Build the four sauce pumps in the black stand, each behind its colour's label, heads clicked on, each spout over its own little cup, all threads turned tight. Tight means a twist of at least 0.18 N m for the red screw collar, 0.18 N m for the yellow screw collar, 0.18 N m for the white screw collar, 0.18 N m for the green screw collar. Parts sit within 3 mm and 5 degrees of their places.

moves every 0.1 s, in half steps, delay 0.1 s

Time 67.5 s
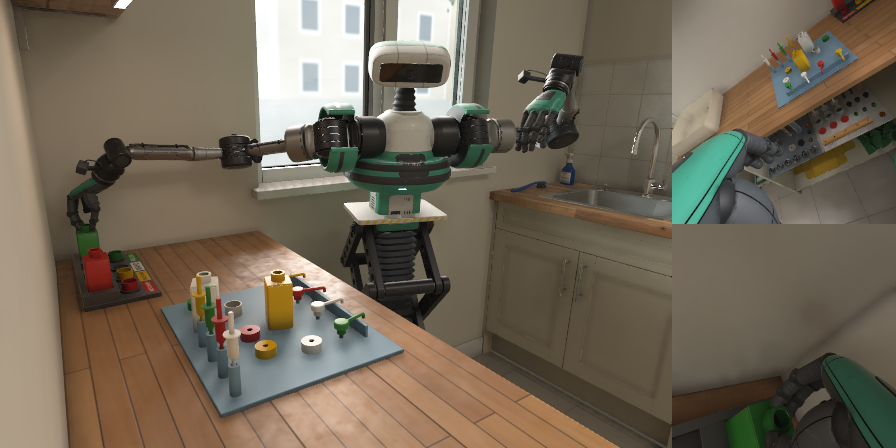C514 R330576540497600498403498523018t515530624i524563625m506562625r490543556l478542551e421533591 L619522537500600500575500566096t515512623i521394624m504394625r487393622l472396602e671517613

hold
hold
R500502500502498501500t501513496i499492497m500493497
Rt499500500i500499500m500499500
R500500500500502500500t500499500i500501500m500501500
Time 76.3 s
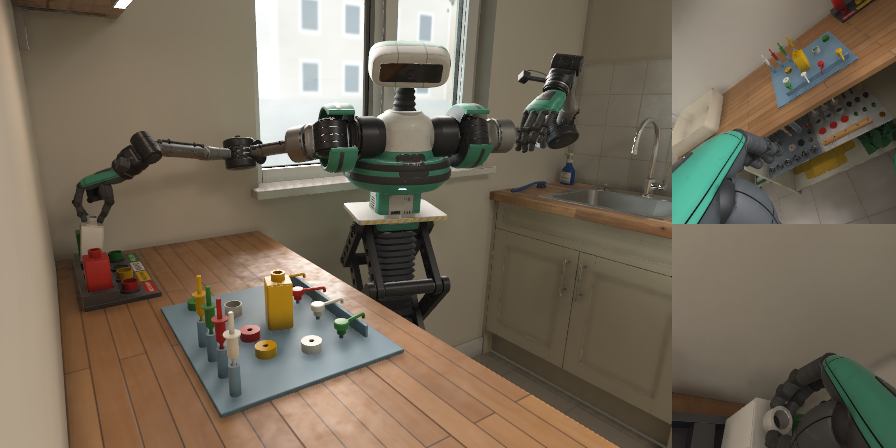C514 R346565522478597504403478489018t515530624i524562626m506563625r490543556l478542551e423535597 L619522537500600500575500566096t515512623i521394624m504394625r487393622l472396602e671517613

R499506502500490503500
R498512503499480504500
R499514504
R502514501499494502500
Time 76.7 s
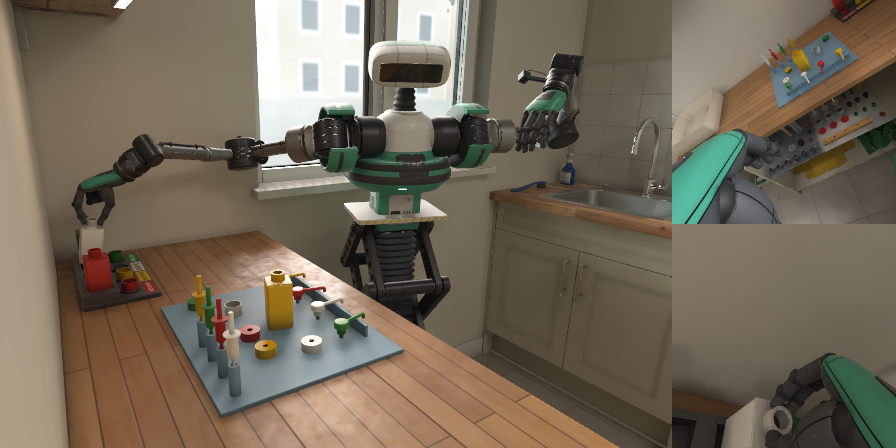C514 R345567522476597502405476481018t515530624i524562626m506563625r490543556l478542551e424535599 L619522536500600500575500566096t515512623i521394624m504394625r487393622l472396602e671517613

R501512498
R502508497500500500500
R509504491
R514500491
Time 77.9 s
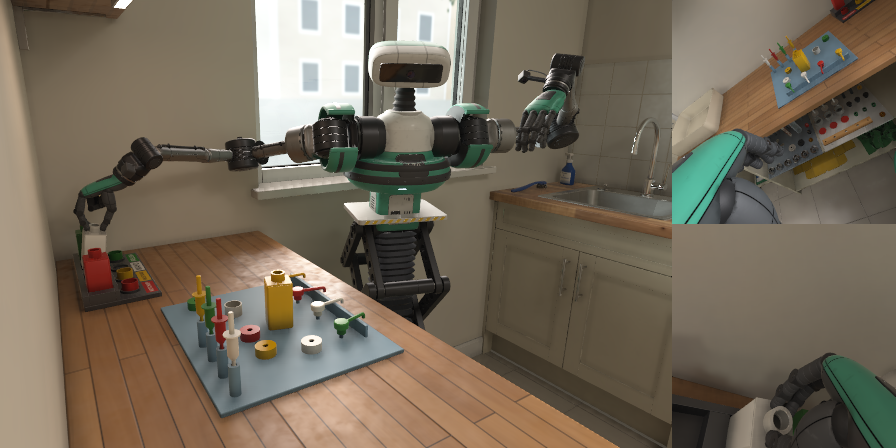C514 R346571521484599500403484480018t515529624i524562626m506562625r490543556l478542551e424536599 L619522536500600500575500566096t515512623i521394624m504394625r487393622l472396602e671517613

R475508507497500480500
R476508505497500483500t501527490i497484494
R486504502497500490500
R496500502
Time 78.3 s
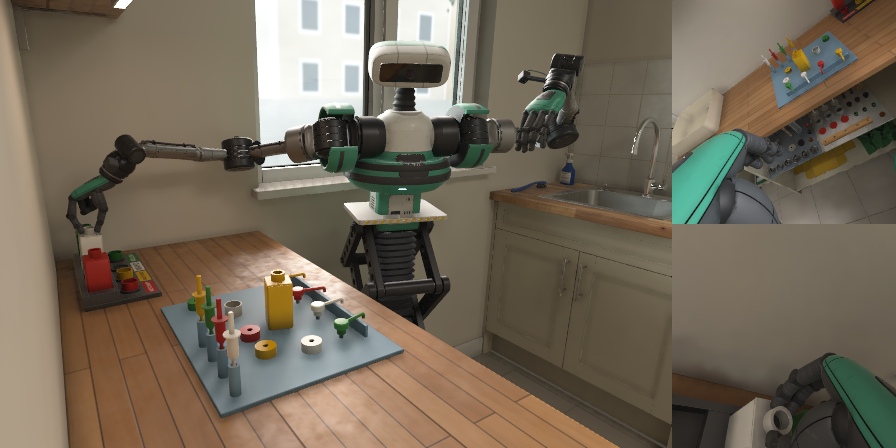C514 R342573523497600498402497481018t515529624i524562626m506562625r490543556l478542551e422535595 L619522537500600500575500566096t515512623i521394624m504394625r487393622l472396602e671517613

hold
hold
hold
hold
hold
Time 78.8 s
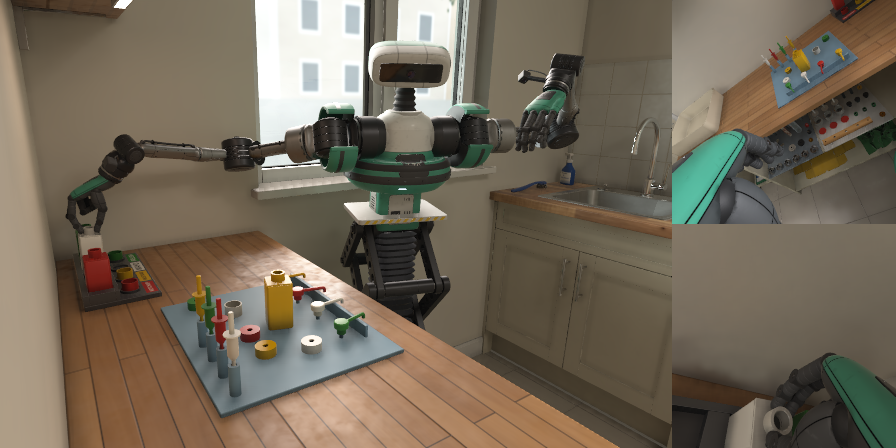C514 R342572523497600497402497480018t514529624i523562625m506562625r490543556l478542551e422535594 L619522537500600500575500566096t515512623i521394624m504394625r487393622l472396602e671517613

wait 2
R496504502
R493512502
R496516502
R500514500
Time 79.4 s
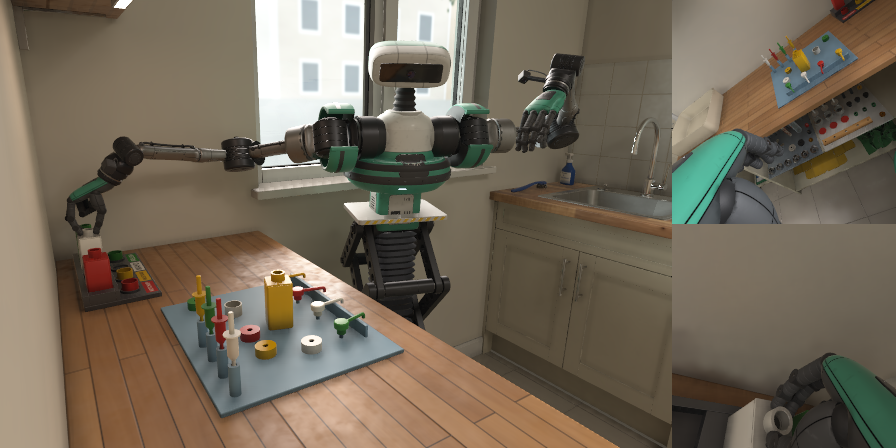C514 R341574523497600497402497481018t514529624i523562625m506562625r490543556l478542551e422535594 L619522537500600500575500566096t515512623i521394624m504394625r487393622l472396602e671517613

hold
R500502500
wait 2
Rt501514496i499492497m500493497
R499502502500498500500t499500500i500499500m500499500
R499502502500500500500t500499500i500501500m500501500
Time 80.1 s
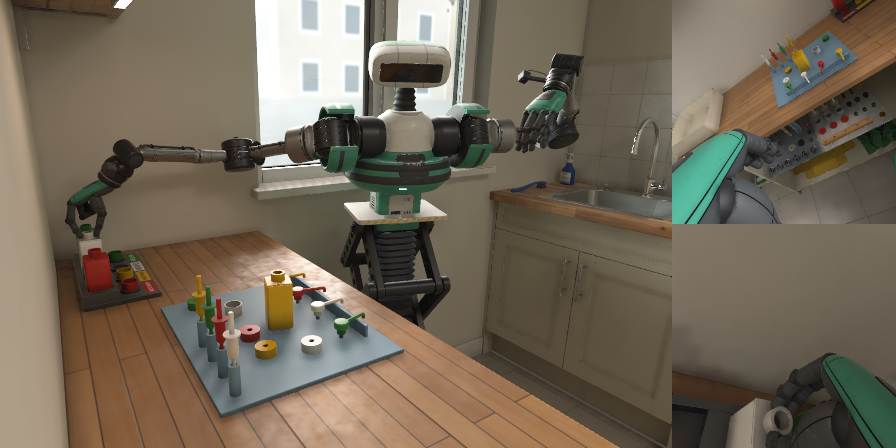C514 R341575523497600497402497480018t514529624i524562625m506563625r490543556l478542551e422536594 L619522537500600500575500566096t515512623i521394624m504394625r487393622l472396602e671517613

R499502502500504500500t500499500i500502500m500502500
R500502500500500500500t500499500i500502500m500502500
R503496500t500498500i499503500m500503500
R512472494t500492500i499509500m500508500r500499504l501498502
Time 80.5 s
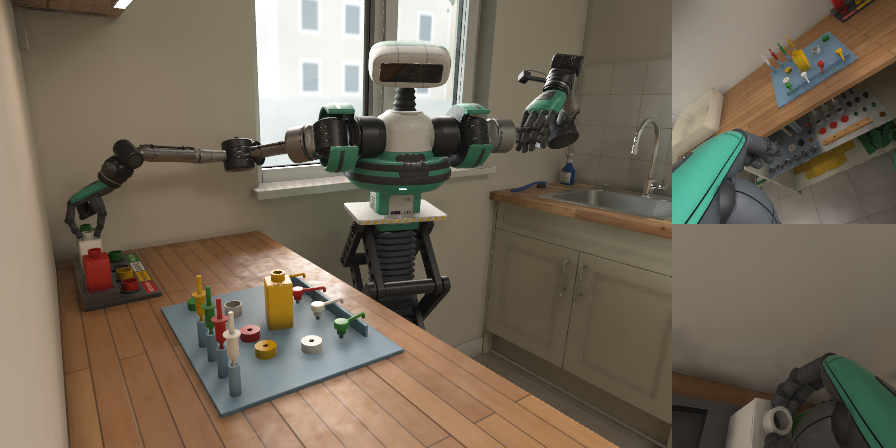C514 R341576523497600497402497481023t514527624i524565626m506565626r490543556l478542551e422536594 L619522537499600500575500566096t515512623i521394624m504394625r487393622l472396602e671517613

R526450484t500488500i500514500m500512500r500499503l500499503e500496503
R558456468501496498500t501491500i500510500r500498507l501498506e500500503
R584474453501492498500r500499504l500500504e502504507
R596490446501490498500l500500502
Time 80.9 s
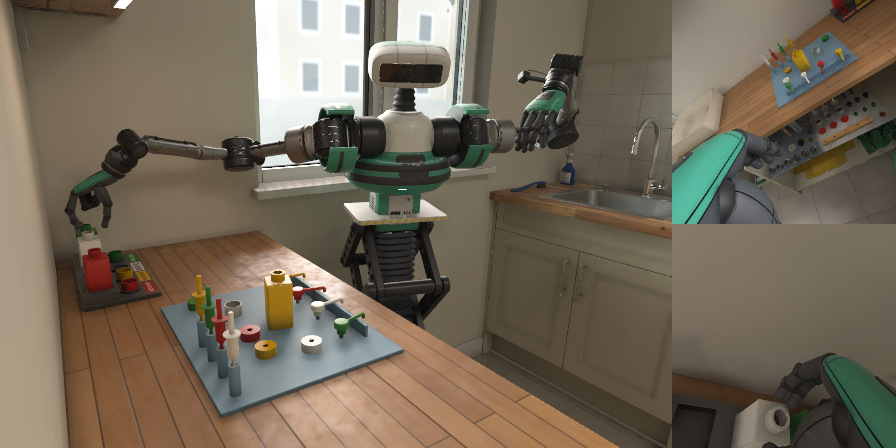C514 R347568520497600497402497479045t514517624i523577626m506576626r490541560l478540554e422535595 L619522537500600500575500566096t515512623i521394624m504394625r487393622l472396602e671517613

R597500445501490498500r500500502l500500502
R598506443501488498500
R600512444501486498500r500500502
R600514444501486498500r500500502l501500501e496502485
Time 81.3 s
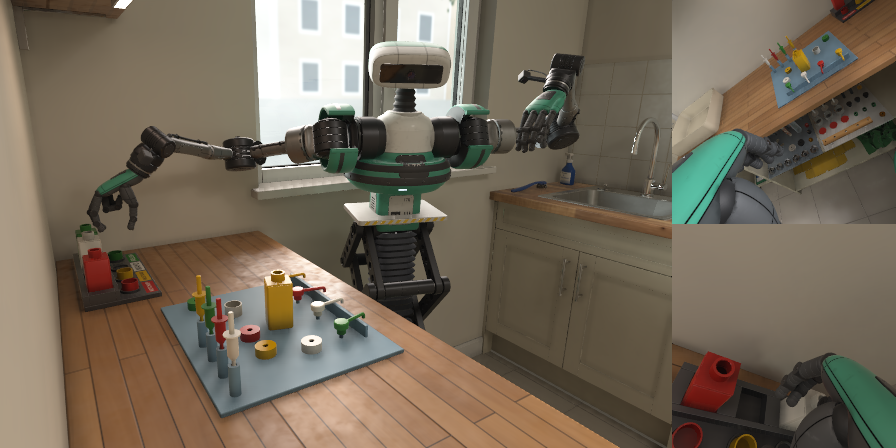C514 R368568508497600498404497472047t515515624i523578626m506577626r490541564l478540558e423535596 L619522537500600500575500566096t515512623i521394624m504394625r487393622l472396602e671517613

R597516445501486498500e494500478
R597516445501486498500e493500472
R599520446502486497500l500499501
R597518445501486498500
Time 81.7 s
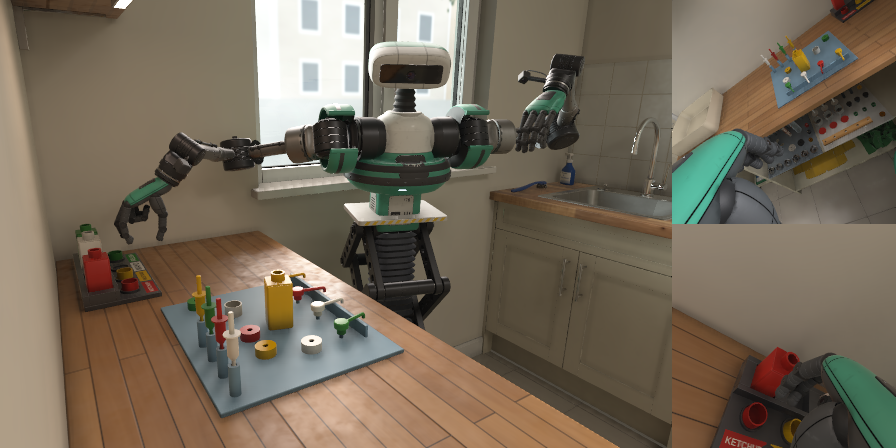C514 R390571497498600499408497462047t515515624i523578626m506577626r490541565l479540559e421535592 L619522537500600500575500566096t515512623i521394624m504394625r487393622l472396602e671517613

R595524448501488498500
R595524448500488497500
R596526446501486498500
R596528446501488498500
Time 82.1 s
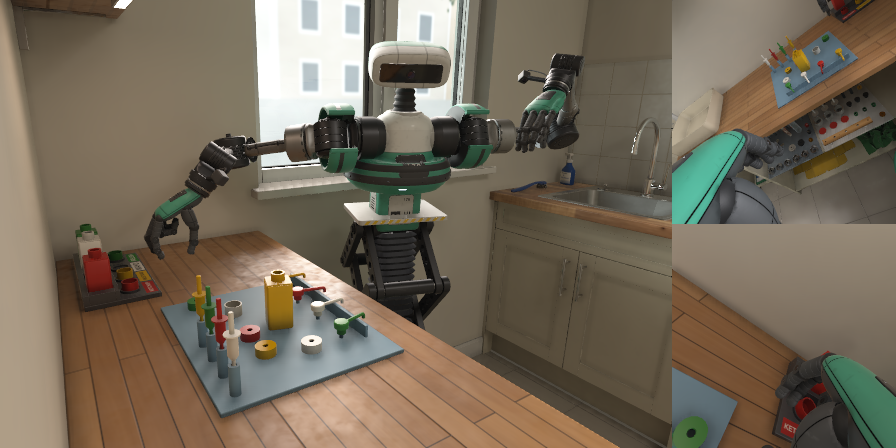C514 R411576485499600499411498453047t515515624i523578626m506577626r490541566l478539560e419532583 L619522537500600500575500566096t515512623i521394624m504394625r487393622l472396602e671517613

R595532448501488498500
R592536448501488498500
R585538451500490497500
R567542462498494499500
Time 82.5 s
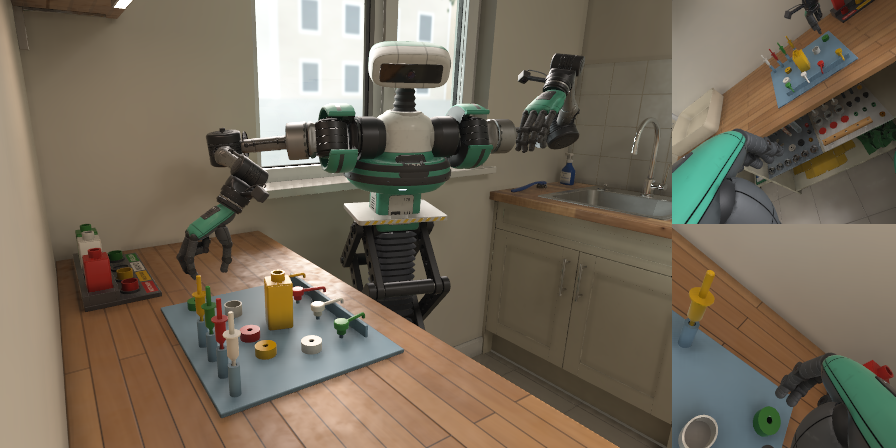C514 R432583474499600500416499446047t515515624i523578626m506577626r490541566l478539560e419527567 L619522537500600500575500566096t515512623i521394624m504394625r487393622l472396602e671517613

R548542475500496500500
R524526488
R508508496
hold
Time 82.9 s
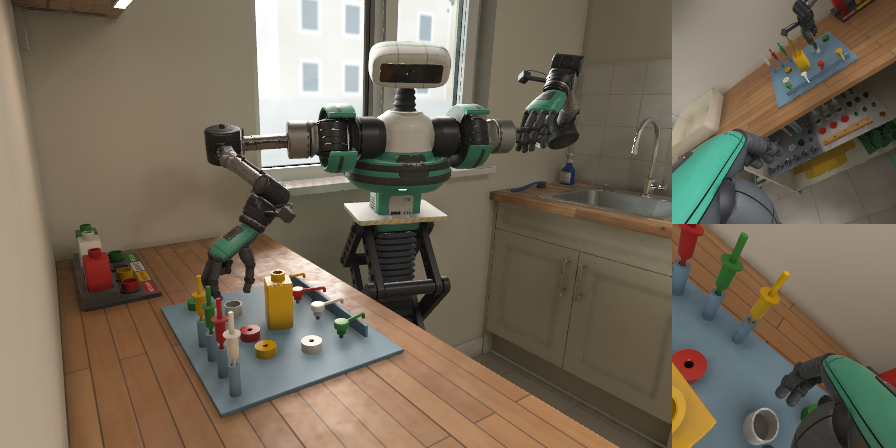C514 R443591468499600501418500443047t515515624i523578626m506577626r490541566l478539560e421524555 L619522536500600500575500566096t515512623i521394624m504394625r487393622l472396602e671517613

hold
R500516500498500499500
R500532500
R499534502
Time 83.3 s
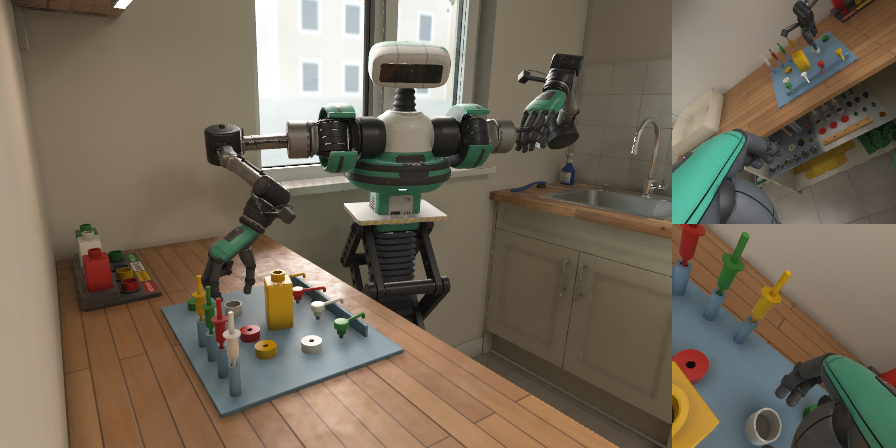C514 R443592468500600500418500443047t515515624i523578626m506577626r490541566l478539560e421524555 L619522537500600500575500566096t515512623i521394624m504394625r487393622l472396602e671517613

R498528499
R500516500
hold
hold
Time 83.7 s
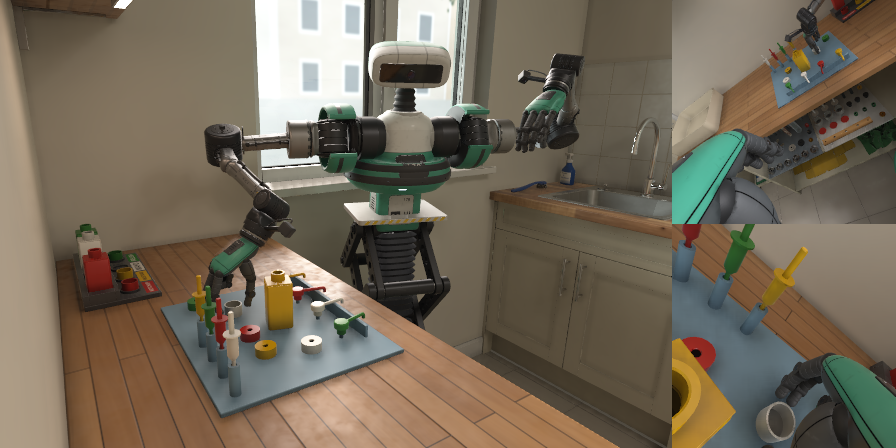C514 R443599468500600500418500443047t515515624i523578626m506577626r490541566l478539560e421524553 L619522536500600500575500566096t515512623i521394624m504394625r487393622l472396602e671517613

hold
Rt500506500i501494500m501494500
R500500500500498500500t500511500i501488500m501488500
R500500500500500500500t500512500i500489500
R496496499500504500500t500504499i499497499m500498499l501500499
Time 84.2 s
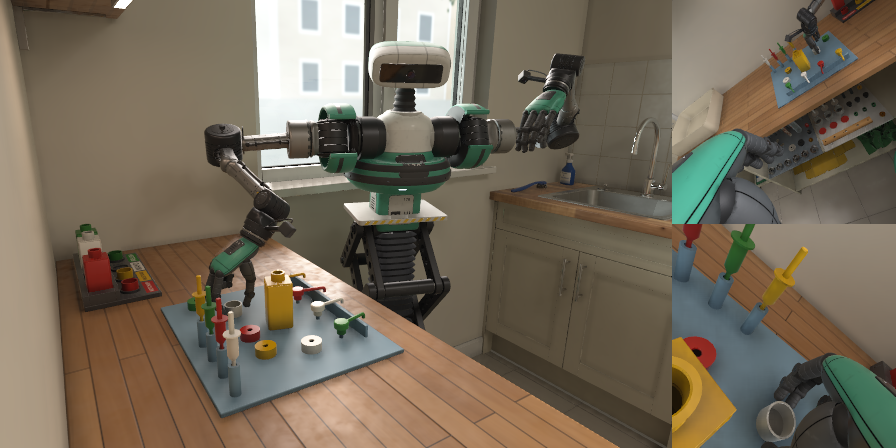C514 R443599468500600500418500442037t515520624i524572626m507572626r490541566l478539560e421524554 L619522536500600500575500566096t515512623i521394624m504394625r487393622l472396602e671517613

R479478502500506500500t500507498i499498498m499498498r500500498l501501498
R456458505500506500500t501512497i499495498m499495497r500500497l501500497
R435456522499518502500l501500497e492514549
R423464538498530503500t501511498r500500497l501500497
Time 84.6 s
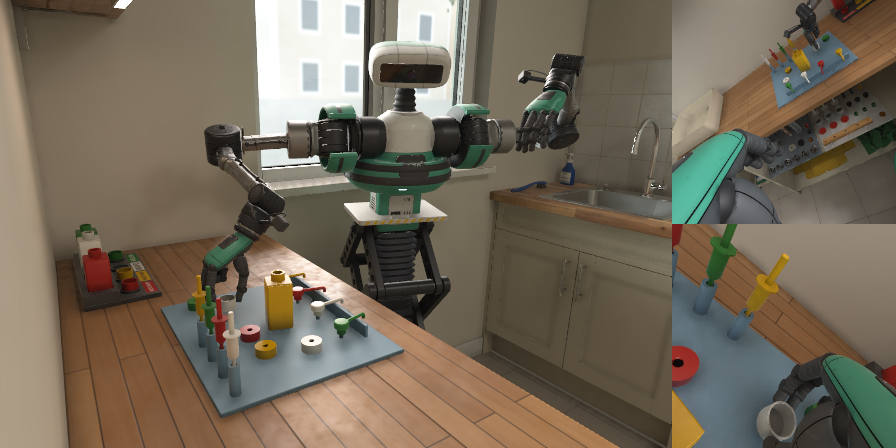C514 R438594468500600500416500445031t515524624i523569625m506569625r490541564l479539558e420525557 L619522536499600500575500566096t515512623i521394624m504394625r487393622l472396602e671517613

R423474545498536503500i500494499m500494499r500500497
R426480547496536505500l500500498
R430484548496536505500r500501497l500500498
R435488549498538503500
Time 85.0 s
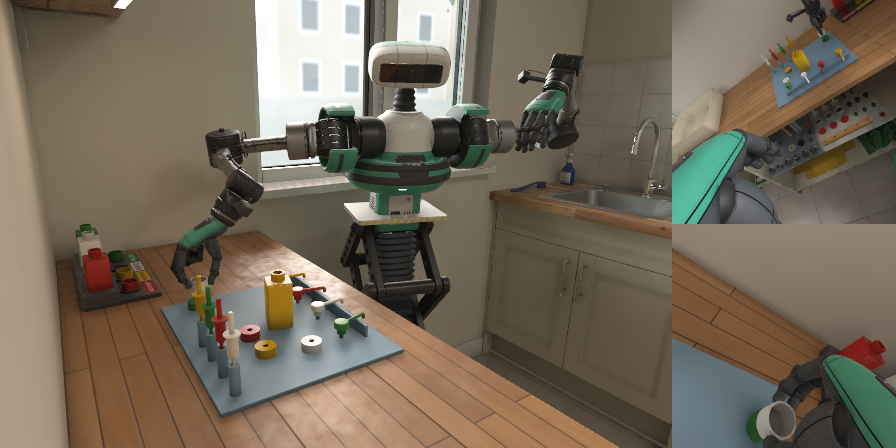C514 R421588477498600497406497467030t515524624i524569625m506569625r490540561l479539555e419528567 L619522537500600500575500566096t515512623i521394624m504394625r487393622l472396602e671517613

R436490547496538502500i499494499r500501497l500501498
R439492547495536504500e501512533
R440492548496536505500e502512528
R441494546495536504500t500512498r500501499l500501499e502510524
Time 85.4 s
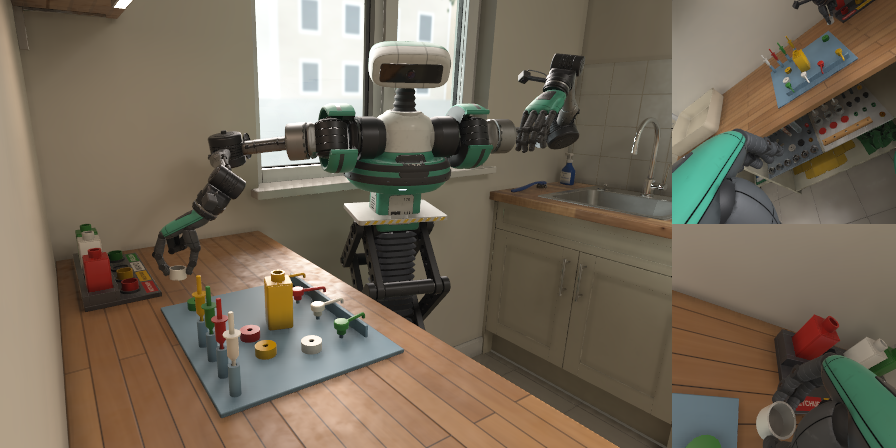C514 R407585488495600495400495495030t515524624i524569625m506569625r490541557l478540552e419530575 L619522537499600500575500566096t515512623i521394624m504394625r487393622l472396602e671517613

R441496546496536502500e502508524
R442498549496536502500e503510520
R442498549495538504500e503512522
R442498549493538502500e503508520
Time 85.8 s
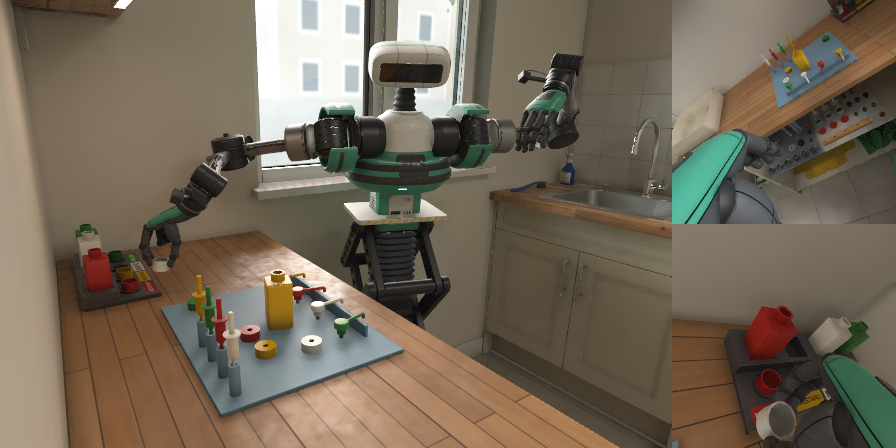C514 R394584498492599494403493522030t515524624i524569625m506569625r490542557l478541551e419532581 L619522537500600500575500566096t515512623i521394624m504394625r487393622l472396602e671517613

R442498549494536501500e503504520
R442500549494536501500e504510518
R441502554493536502500e504510518
R440504555493536502500e504508515
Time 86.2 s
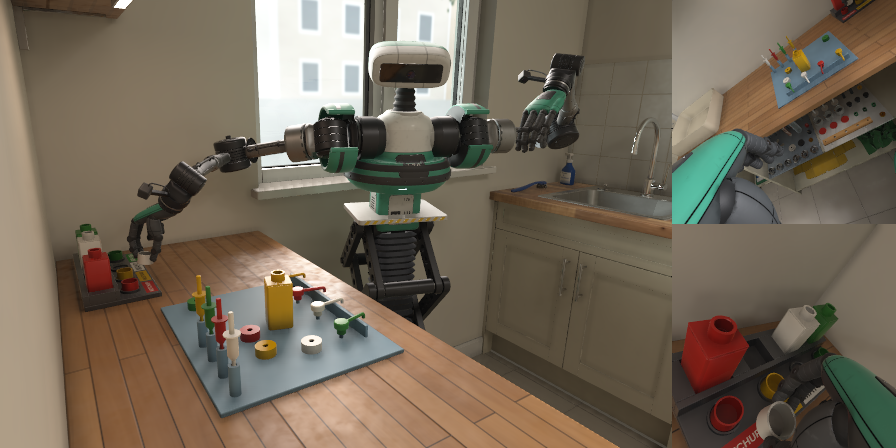C514 R381584508489599491413494548030t515524624i524569625m506569625r490542557l478541551e420534585 L619522537500600500575500566096t515512623i521394624m504394625r487393622l472396602e671517613

R437506556492536501500
R434508556492536501500
R434512560492536501500
R434518560493532500500
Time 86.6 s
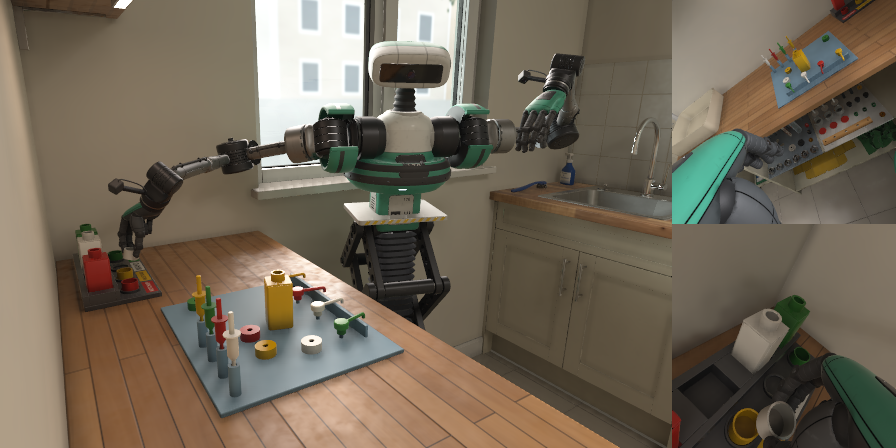C514 R367586520485598489429497570030t515524624i524569625m506569625r490542557l478541551e421536588 L619522537499600500575500566096t515512623i521394624m504394625r487393622l472396602e671517613

R445528551496522502500
R460532538499512502500
R479520519
hold
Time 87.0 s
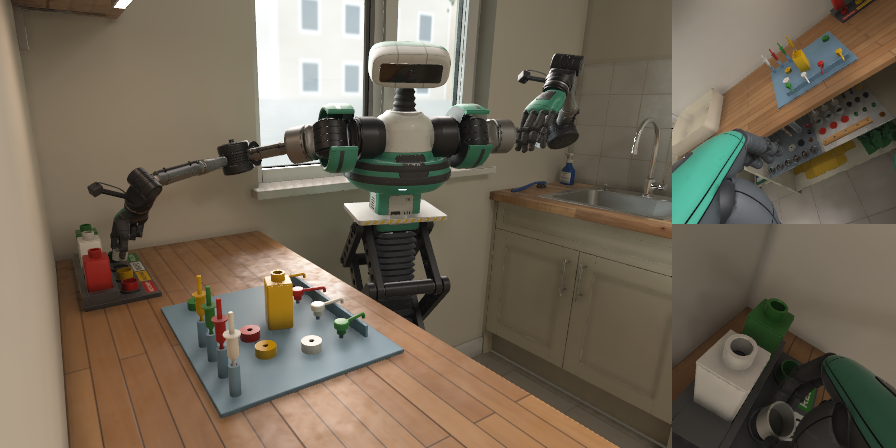C514 R355591531483598488443500582030t515524624i524569625m506569625r490542557l478541551e421537589 L619522537500600500575500566096t515512623i521394624m504394625r487393622l472396602e671517613

R501500498
hold
hold
hold
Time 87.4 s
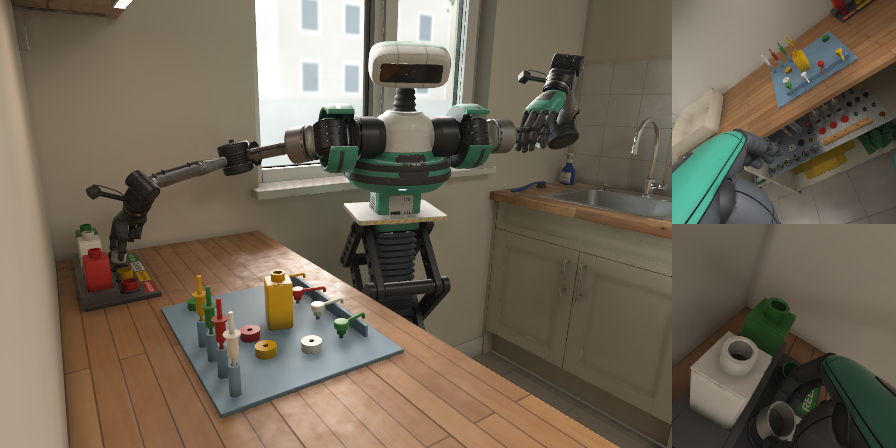C514 R354592532483598488443500582030t515524624i524569625m506569625r490542557l478541551e421537589 L619522537500600500575500566096t515512623i521394624m504394625r487393622l472396602e671517613

R500512500
R503522500e503512500
R503520500498500499500
R502514501
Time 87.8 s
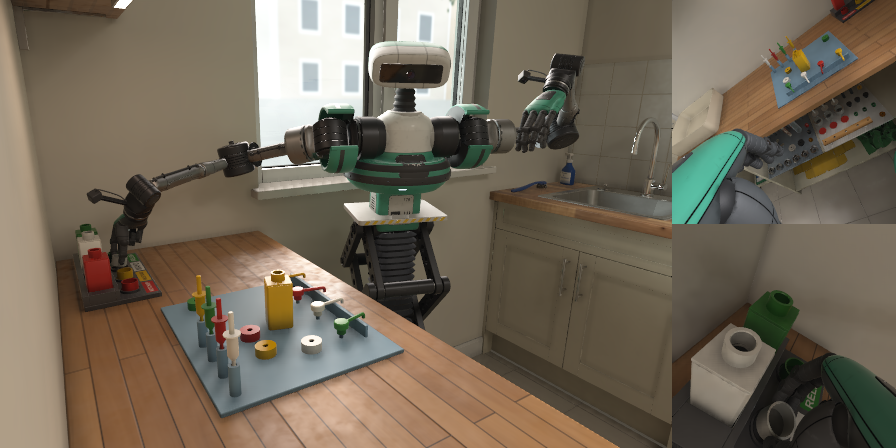C514 R355595531483598488443500582030t515524624i524569625m506569625r490542557l478541551e421538589 L619522537500600500575500566096t515512623i521394624m504394625r487393622l472396602e671517613

R503506502
R506502505501500498500
R503502502507500490500
R495504496513500479500
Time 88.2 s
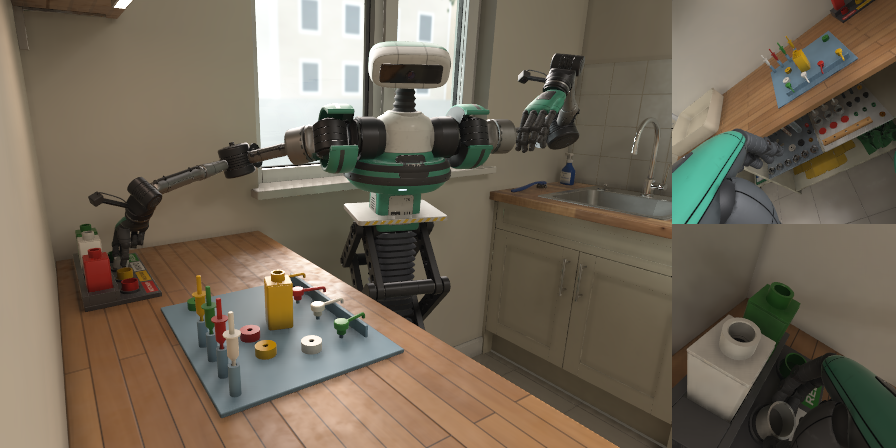C514 R355597532485598489443501582030t515524624i524569625m506568625r490542557l478541551e422539589 L619522537500600500575500566096t515512623i521394624m504394625r487393622l472396602e671517613

R492506494515500476500
R492504494515500479500
hold
R500500500502500497500
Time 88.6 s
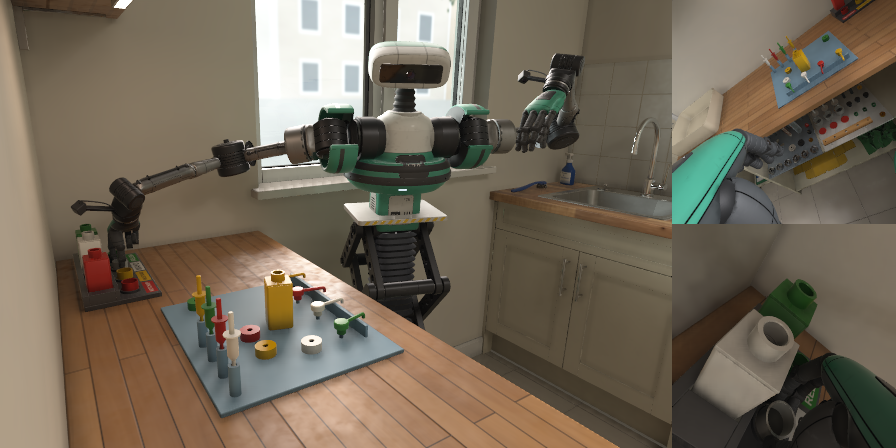C514 R354598531500600499443501582029t515524624i524569625m506568625r490542557l478541551e420536580 L619522536500600500575500566096t515512623i521394624m504394625r487393622l472396602e671517613

Rt500508498i499496499m501497499r500501499l500501499
Ri499495499
Rt500507498i499496499
Rt500503500i500499500m499499500l500499501
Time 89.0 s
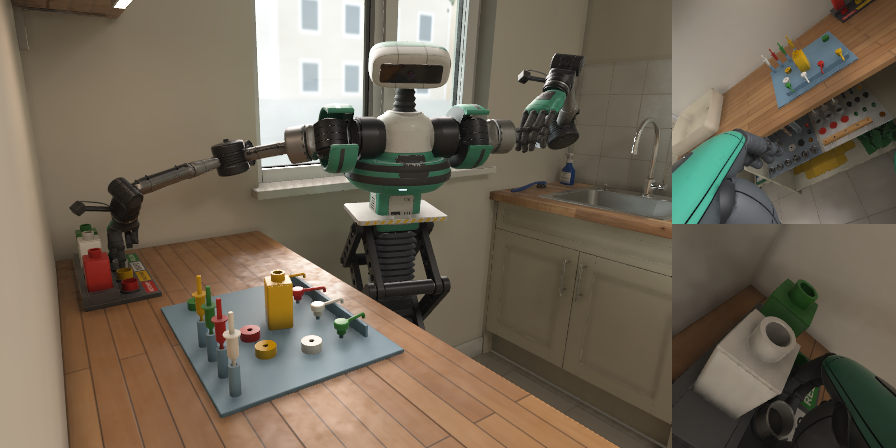C514 R354598531501600499443501582030t515524624i524569625m507569625r490543556l478542551e420536579 L619522537500600500575500566096t515512623i521394624m504394625r487393622l472396602e671517613

R500500500500498500500t500500501i500501500m499500500r500499501
R500500500500500500500t500499500i500501500m499501500
R500500500500504500500t500498500i500502500m500502500
R500500500500502500500t500498500i500502500m500503500
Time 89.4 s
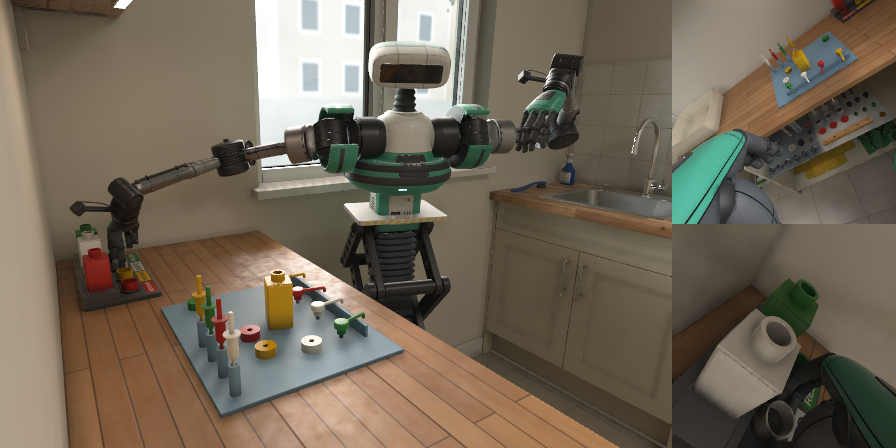C514 R354598531501600499443501582033t515522625i524571626m506570625r490542557l478541552e420536579 L619522537500600500575500566096t515512623i521394624m504394625r487393622l472396602e671517613

R500494500500496500500t500495500i500505500m500505500r500500501l501500501
R505470494500498500500t500497500i500504500r500499504
R513444482500498500500l501499505
R534438460500488500500r500497504
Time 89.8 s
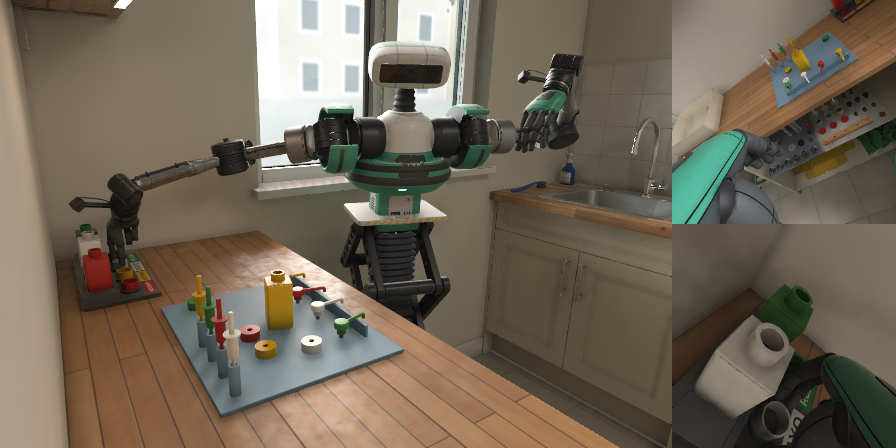C514 R355594530501600499442501582041t515519625i524575626m506575626r490541559l478541553e419535579 L619522537500600500575500566096t515512623i521394624m504394625r487393622l472396602e671517613

R551446441500476500500i499500500r500498503l500499503
R559456429500468500500r500499503l500500502
R562462429500464500500l500500502e499498492
R562468432500464500500r500500502e500502490
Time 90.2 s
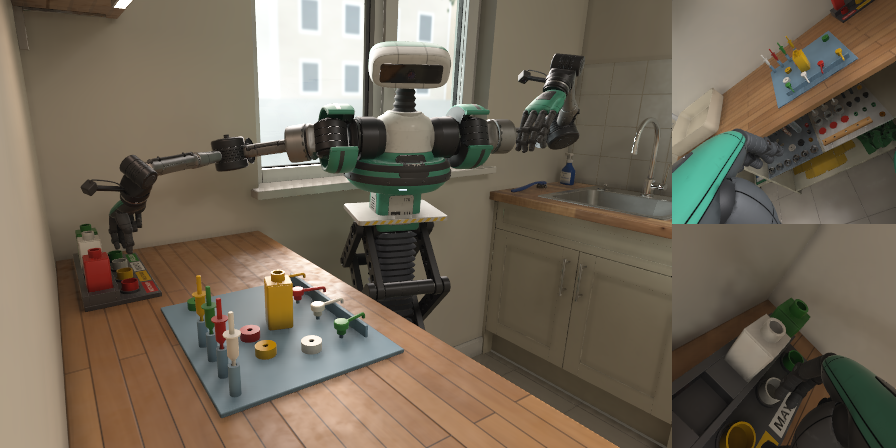C514 R366582518500600499428501569042t515518625i523576626m506575626r490539563l478540557e419533579 L619522537500600500575500566096t515512623i521394624m504394625r487393622l472396602e671517613

R561474433500464500500r500500502
R560476435501462498500r500501501l500500501
R559478436500464497500r500501501l501499501
R559480439498464499500
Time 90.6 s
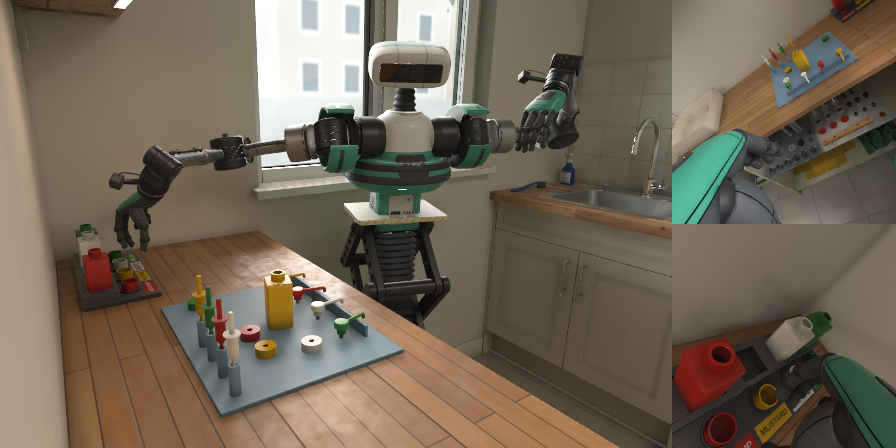C514 R380577504500600500412500547042t515518625i523576626m506575626r490540565l478540559e419532576 L619522537500600500575500566096t515512623i521394624m504394625r487393622l472396602e671517613

R560480442500464500500
R559482444500464500500
R559484444500464500500
R559484446500464500500
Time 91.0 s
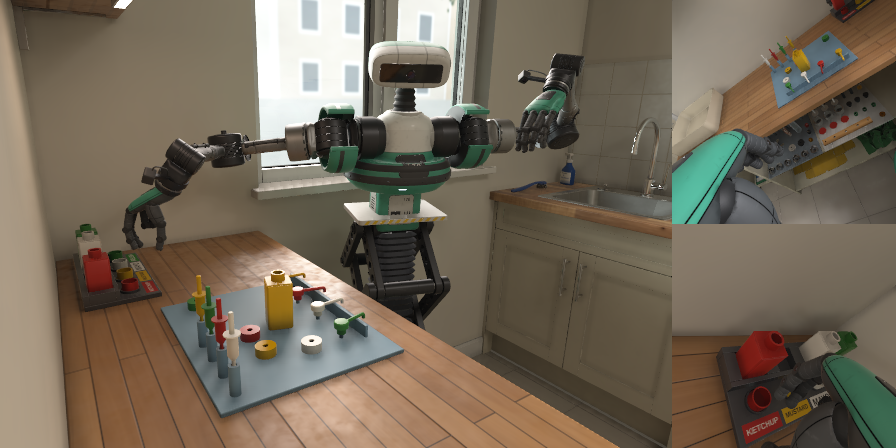C514 R393573491500600500402500521042t515518625i523576626m506575626r491540566l479539559e419530572 L619522537500600500575500566096t515512623i521394624m504394625r487393622l472396602e671517613

R559484446498464499500e502498477
R561486448498464499500
R561486448500464500500
R562488449500464500500
